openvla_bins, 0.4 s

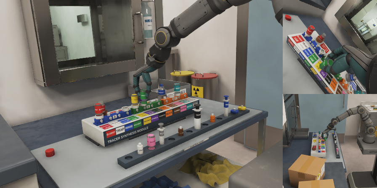R 7 -1 862, 7 97 24, -74 -11 66, 17, tips 13 23 104, 20 52 105, 6 53 106. Base. Camera 1145, -7 -97 -25

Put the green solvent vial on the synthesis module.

88 130 144 129 152 134 6 128 128 128 128 128 128 128 128 128 128 128 128
